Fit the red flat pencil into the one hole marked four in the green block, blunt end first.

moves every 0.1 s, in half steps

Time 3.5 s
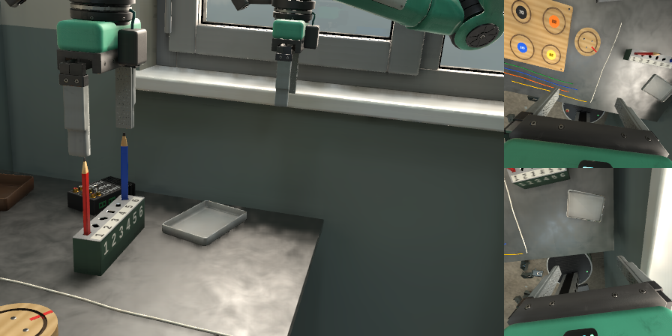C519 R518547488500600500517500599110e604510519 L462545403500600500517500599110e489465318

R501498497 L501498497
R494498496500502500500
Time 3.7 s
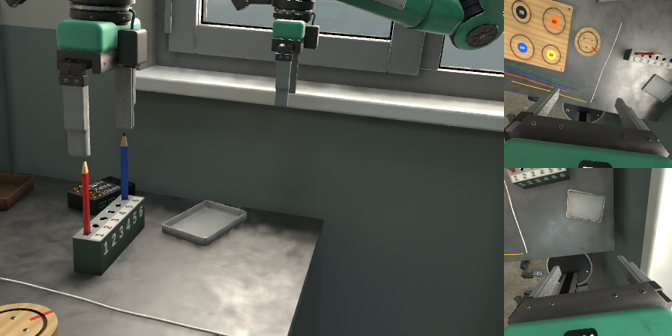C519 R517548488500600500517500599110e604510519 L462545403500600500517500599110e489465318

R480498494500506500500
R461498492500514500500
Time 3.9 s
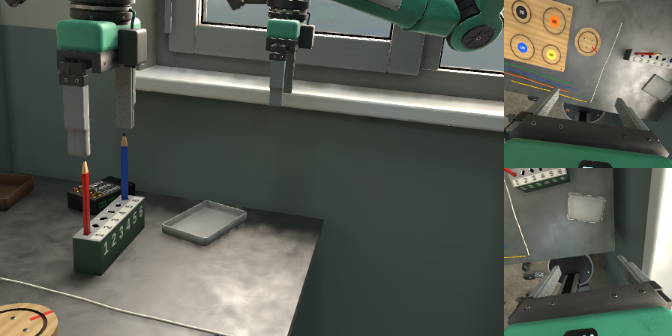C519 R514547488500600500520500598110e602511518 L462545403500600500517500599110e489465318

R444500489500526500491
R430500487501534502500
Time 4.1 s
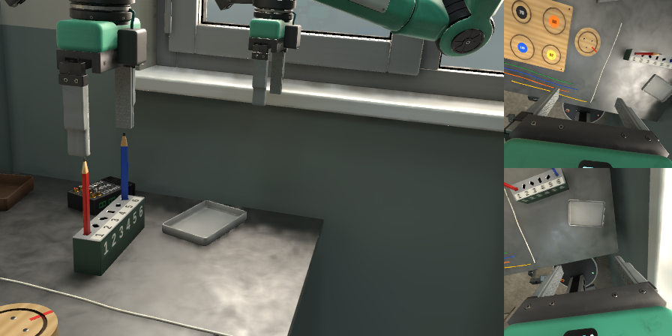C519 R508548487500600500530500595101e596513515 L462545403500600500517500599110e489465318

R423500486501538502489
R423498486500538500500 L504498498
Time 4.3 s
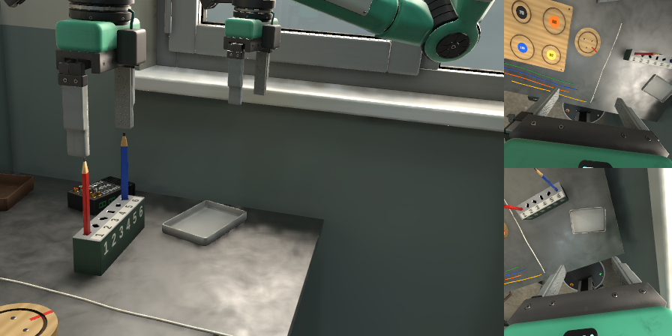C519 R499548485500600500543500590090e589515510 L462545403500600500517500599110e489465318

R423498486500538500489
R422498484501540502500
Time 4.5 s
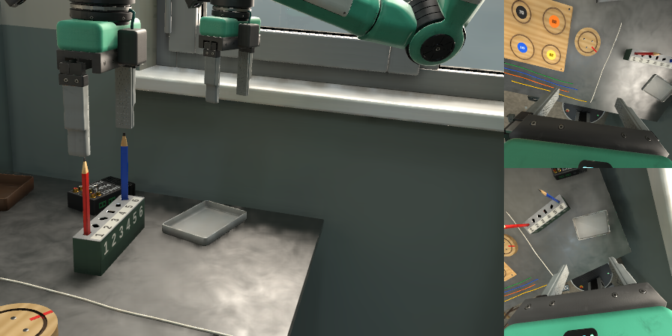C519 R491548484500600500556500583079e581517505 L462545403500600500517500599110e489465318

R423500483503538501490
R424500480503538501500
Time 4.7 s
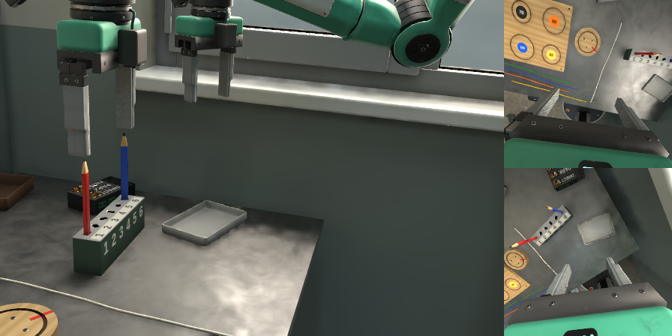C519 R483548482501600500566499575069e574517500 L462545403500600500517500599110e489465318

R424498478501538502489
R426498473501540502500
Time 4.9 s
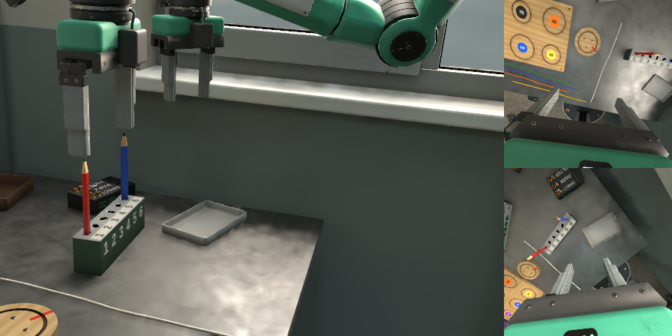C519 R475548480500600500576500564058e566517495 L462545403500600500517500599110e489465318

R427498468501538502489
R429496462501538502500
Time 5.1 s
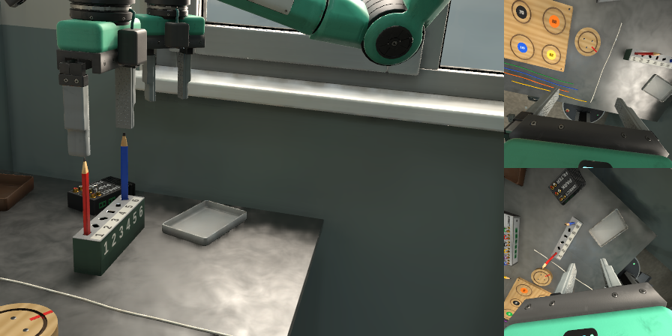C519 R467549477501600500585499553047e559516489 L462545403500600500517500599110e489465318

R434496458501538502490
R438496452501538502500
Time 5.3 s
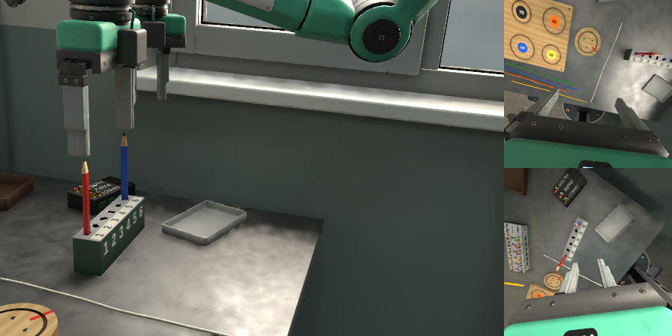C519 R460548472501600500591499540037e552514483 L462545403500600500517500599110e489465318

R442496443501538502495
R450498440501538502500
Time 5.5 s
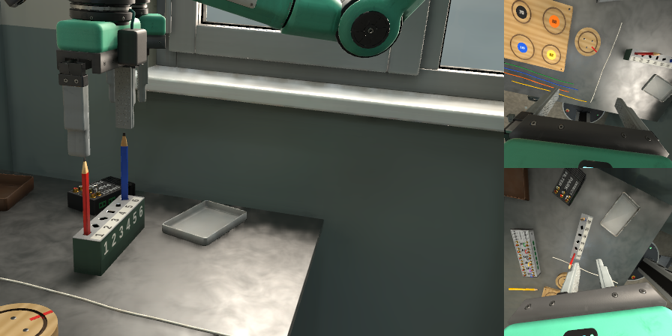C519 R453548466501600500596499527032e546512477 L462545403500600500517500599110e489465318

R453500438499538503500
R456512439499538503500
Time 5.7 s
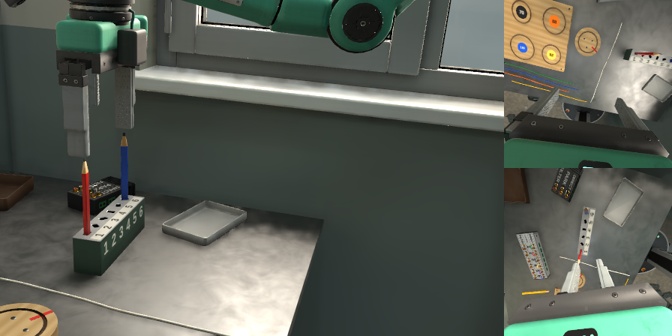C519 R448549460500600500599500513032e542510470 L462545403500600500517500599110e489465318

R461526441501538502500
R472538454500536500500
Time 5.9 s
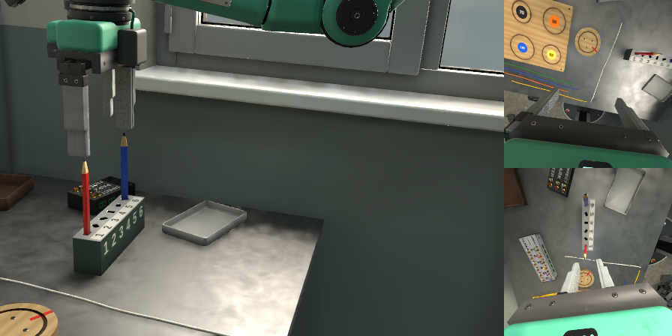C519 R444553454500600500600500499032e538507464 L462545403500600500517500599110e489465318

R481546469500532500500
R491542486501522502500
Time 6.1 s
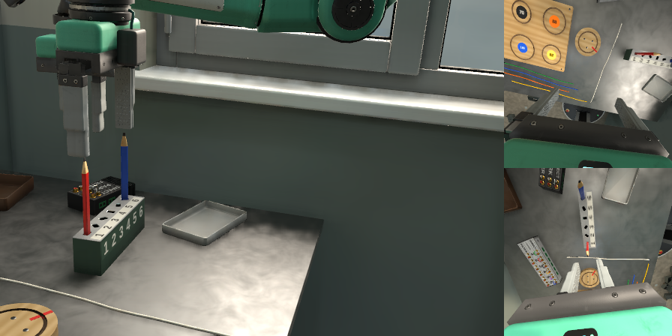C519 R442558451501600500599499488032e536505460 L462545403500600500517500599110e489465318

R499534494501512502500
R502518499
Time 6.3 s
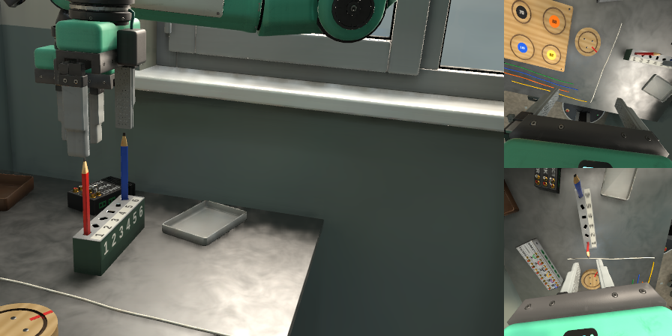C519 R442561451500600500599500485032e535505459 L462545403500600500517500599110e489465318

hold
hold
hold
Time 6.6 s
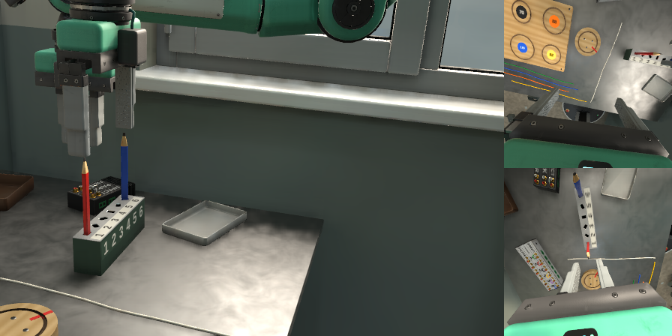C519 R442561451500600500599500485032e535505459 L462545403500600500517500599110e489465318

hold
hold
R503498501500502500500
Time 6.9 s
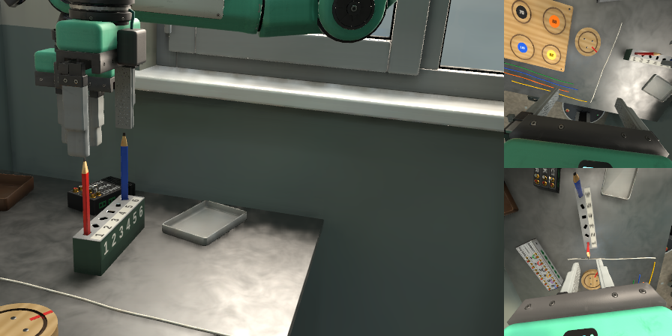C519 R442561451500600500599500485032e535505459 L462545403500600500517500599110e489465318

R505496502
hold
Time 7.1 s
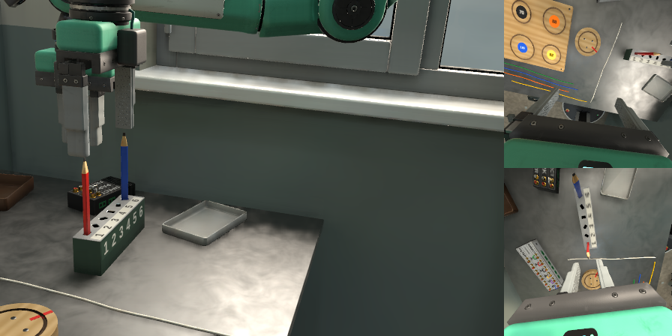C519 R442561451500600500599500485032e535505459 L462545403500600500517500599110e489465318

hold
R504498500
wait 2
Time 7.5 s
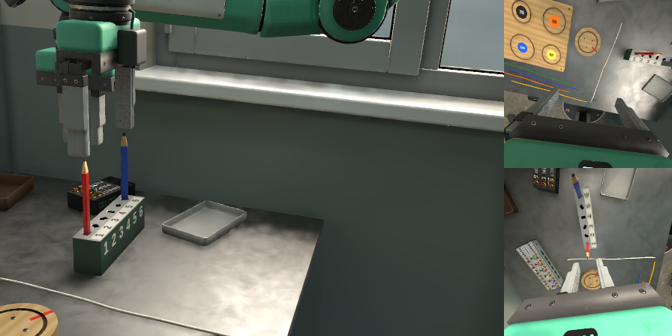C519 R442561451500600500599500485032e536506459 L462545403500600500517500599110e489465318

R503502501
R504510503
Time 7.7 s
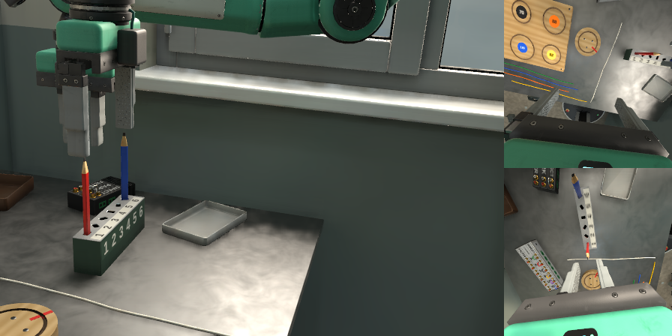C519 R442562451500600500599500485032e536506459 L462545403500600500517500599110e489465318

R504526505498502501500
R504542505498504501500
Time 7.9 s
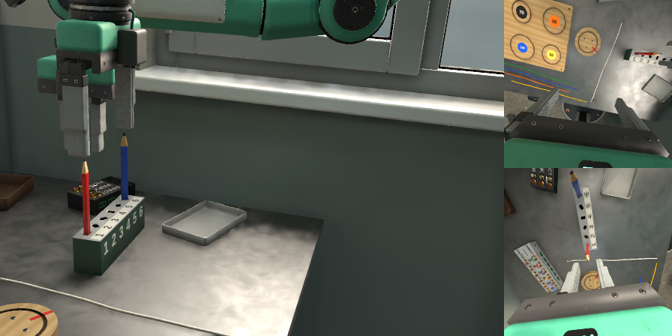C519 R442565451500600500599500484032e536506459 L462545403500600500517500599110e489465318

R504554503498504501500
R502558499
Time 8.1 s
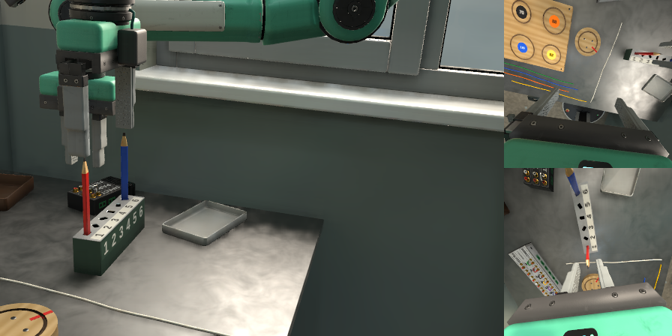C519 R442571452500600499598500482032e536506458 L462545403500600500517500599110e489465318

R504556498
R504550498
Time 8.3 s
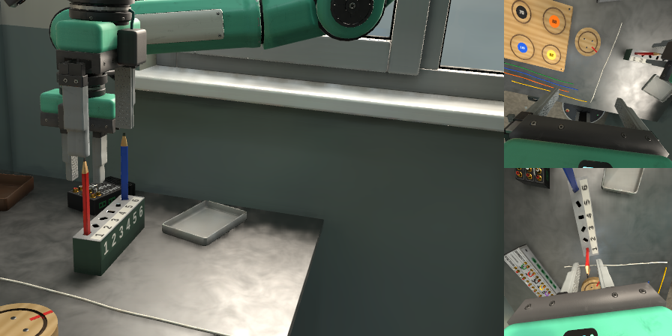C519 R442578451500600499598500482032e535505458 L462545403500600500517500599110e489465318

R503540501
R503524501
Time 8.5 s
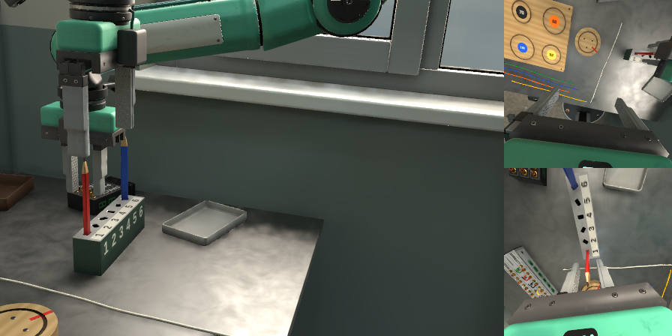C519 R442582451500600499598500482032e533503457 L462545403500600500517500599110e489465318

R503512501
hold
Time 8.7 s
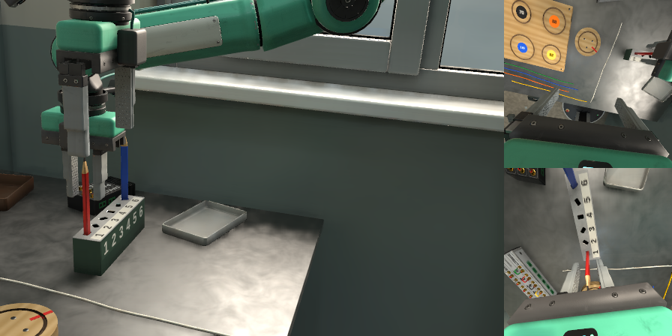C519 R442583451500600499598500482032e533503457 L462545403500600500517500599110e489465318

hold
R504496500500500500468
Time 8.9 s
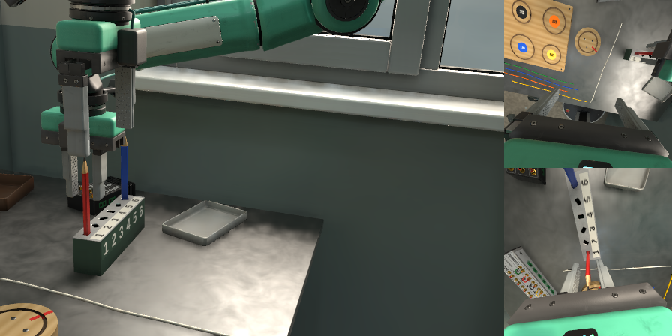C519 R442583451500600499598500482031e533503457 L462545403500600500517500599110e489465318

hold
hold
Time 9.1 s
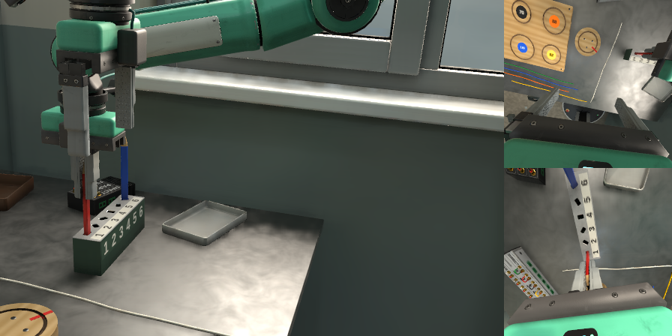C519 R442583451500600499598500482006e533503457 L462545403500600500517500599110e489465318

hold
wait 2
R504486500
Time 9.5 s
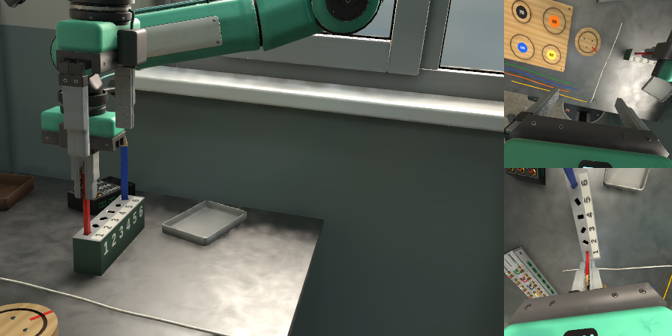C519 R442583451500600499598500482006e533503457 L462545403500600500517500599110e489465318

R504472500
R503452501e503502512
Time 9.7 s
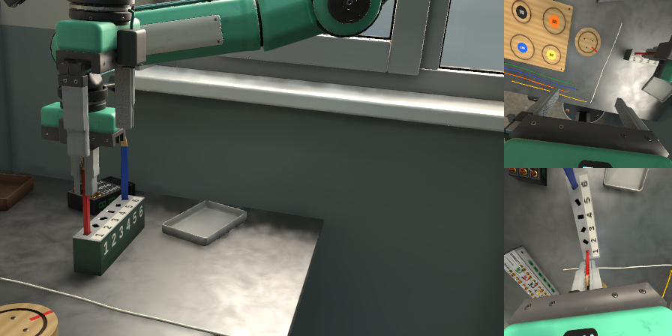C519 R442580451500600499598500482006e534504457 L462545403500600500517500599110e489465318

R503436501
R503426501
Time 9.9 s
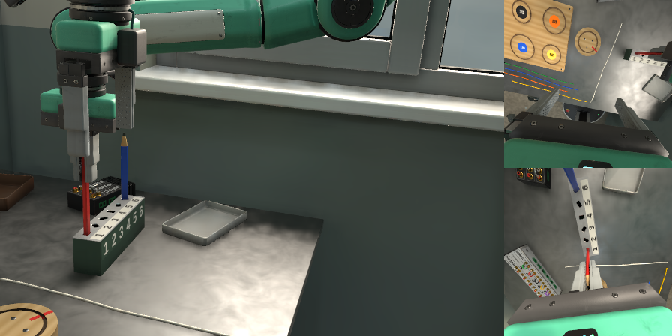C519 R442574451500600499598500482007e535505459 L462545403500600500517500599110e489465318

R504432503500496500500
R503452507500482500500
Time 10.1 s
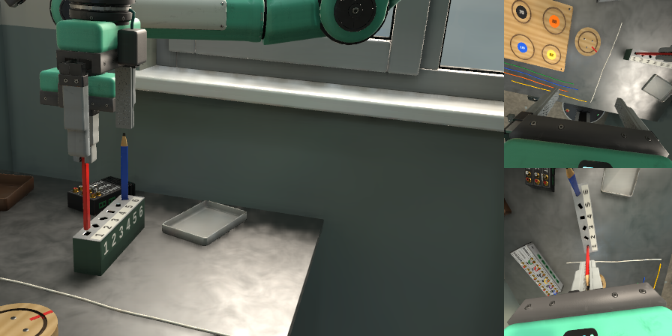C519 R442567452499600499599500483006e536506459 L462545403500600500517500599110e489465318

R506472513502468499500
R506486517500462500500
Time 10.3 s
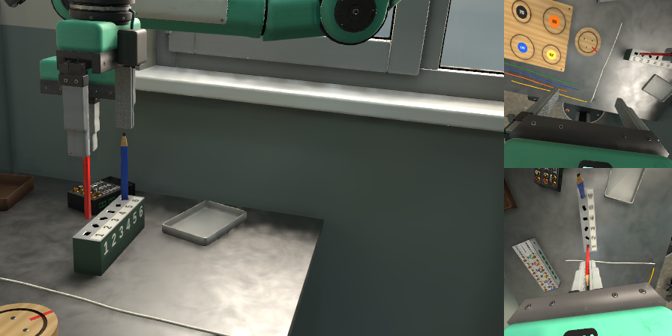C519 R443564453500600500600500495006e536506461 L462545403500600500517500599110e489465318

R505492520500462500500
R506496522500460500500
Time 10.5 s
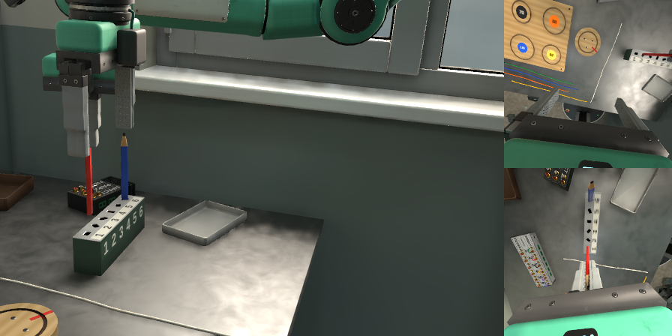C519 R443563455500600500600500509006e537506463 L462545403500600500517500599110e489465318

R507494519500460500500
R508496521500460500500
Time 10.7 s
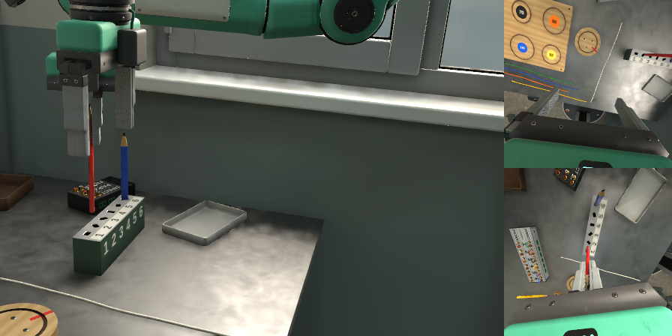C519 R443563457500600500597500523006e537506466 L462545403500600500517500599110e489465318

R508498521500462500500
R506498522500462500500
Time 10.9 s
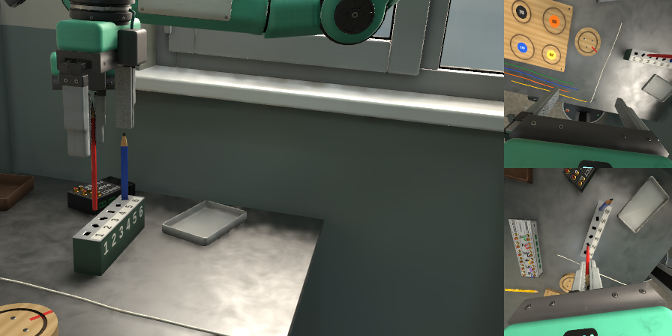C519 R444563459500600500593500537006e537506468 L462545403500600500517500599110e489465318

R506498522500462500500
R505498520500460500500
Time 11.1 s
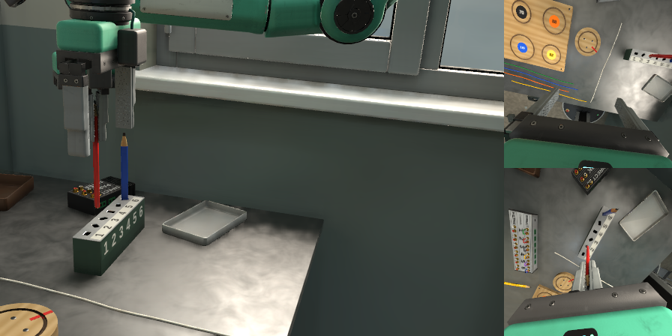C519 R444563461500600500587500549006e538506470 L462545403500600500517500599110e489465318

R506498522500460500500
R507498519500462500500
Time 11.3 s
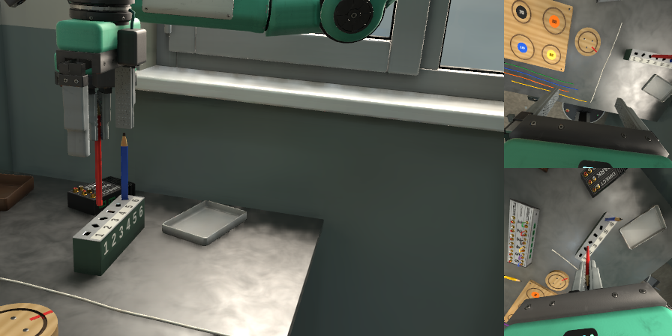C519 R444563464500600500579500561006e538506473 L462545403500600500517500599110e489465318

R508498521500462500500
R508498521500462500500
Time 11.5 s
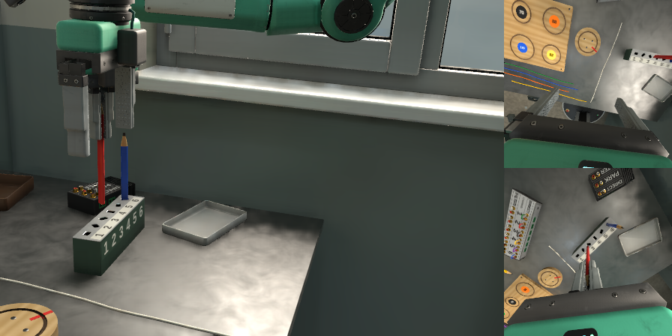C519 R445563466500600500569500572006e538506475 L462545403500600500517500599110e489465318

R505498520498460501500e494488525
R505500520500460500500e494486525
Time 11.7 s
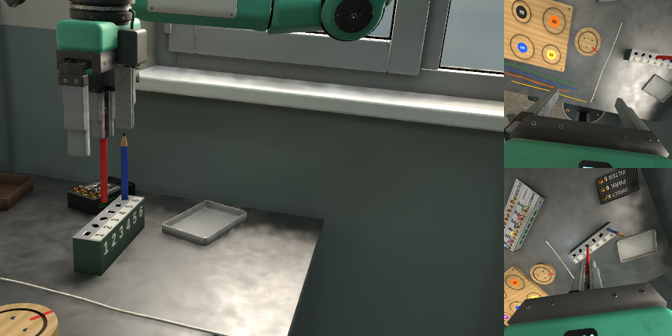C519 R445563468500600499558501581006e539505478 L462545403500600500517500599110e489465318

R505500520500462500500
R507502519500462500500
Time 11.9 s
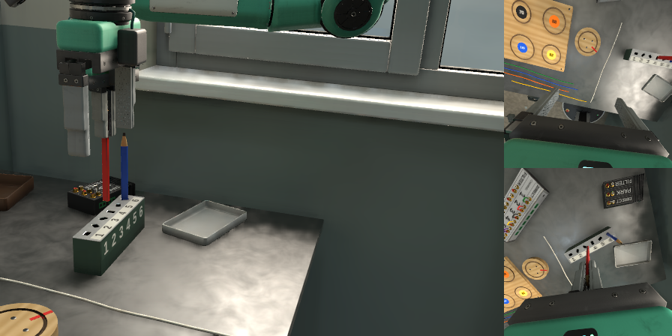C519 R445563470500600500546500589006e539504481 L462545403500600500517500599110e489465318

R506504517500462500500
R505506515500466500500
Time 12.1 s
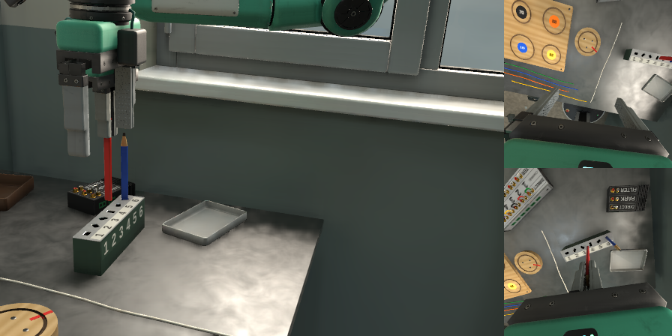C519 R446564472500600499533500594006e539504482 L462545403500600500517500599110e489465318

R505508511500472500500
R505510506500480500500
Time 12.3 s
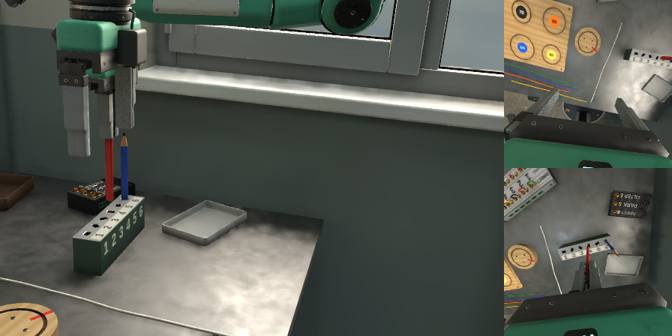C519 R446565473500600499523501597006e539504484 L462545403500600500517500599110e489465318

R504510503500488500500
hold
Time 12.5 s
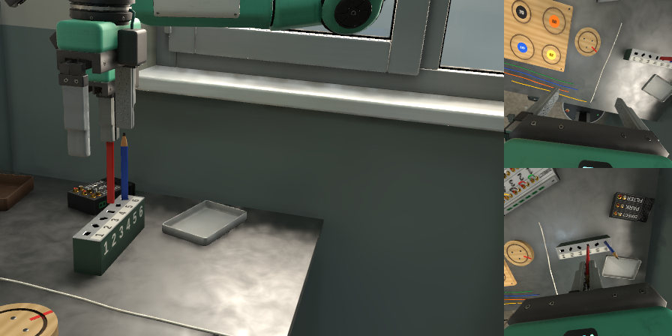C519 R446566474500600499518501598006e539504484 L462545403500600500517500599110e489465318

hold
R504498498
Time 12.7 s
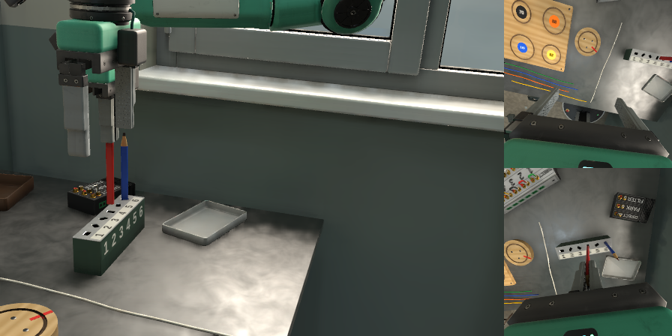C519 R446567474500600499518501598006e539504484 L462545403500600500517500599110e489465318

hold
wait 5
R501498497
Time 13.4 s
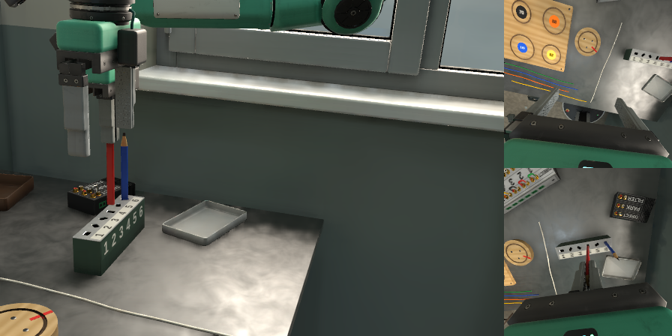C519 R446567474500600499518501598006e539504484 L462545403500600500517500599110e489465318

hold
hold
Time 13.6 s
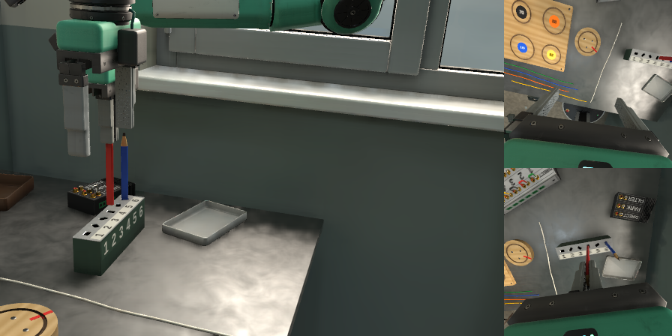C519 R446567473500600499518501598006e539504484 L462545403500600500517500599110e489465318

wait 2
R504504498
R502508499
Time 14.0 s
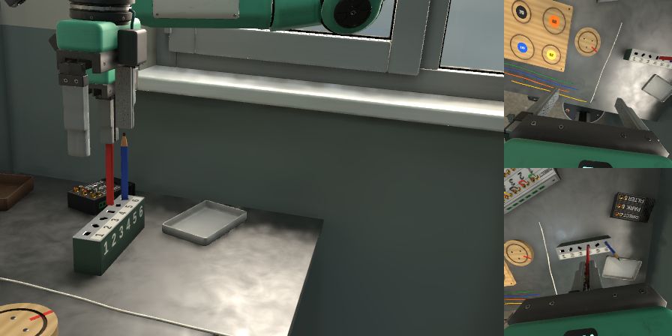C519 R446567473500600499518501598006e539504483 L462545403500600500517500599110e489465318

R502510499
R502508499
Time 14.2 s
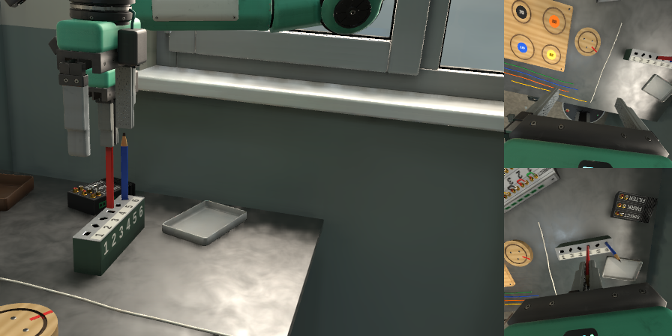C519 R446569473500600499518501598006e539503483 L462545403500600500517500599110e489465318

R502508499
R503508501
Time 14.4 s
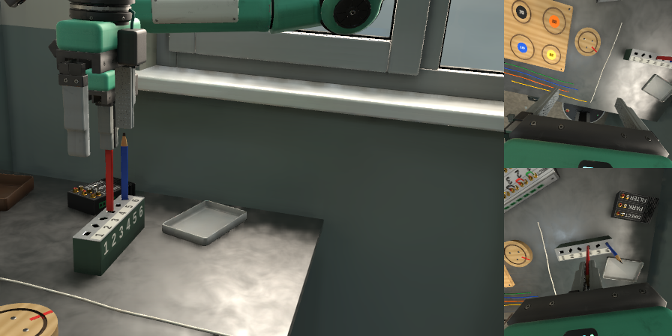C519 R446570473500600499518501598006e539504483 L462545403500600500517500599110e489465318

R503508501
R504510498
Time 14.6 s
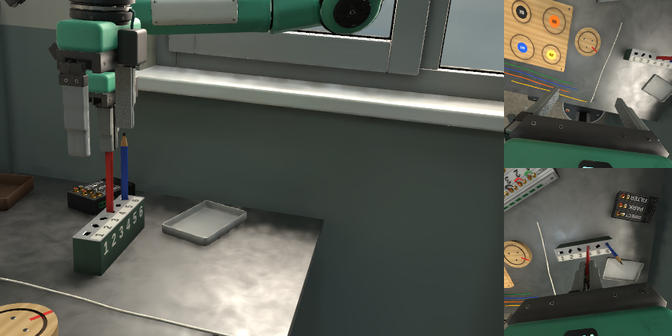C519 R446570474500600499518501598006e538503482 L462545403500600500517500599110e489465318

R504514498
R503518501
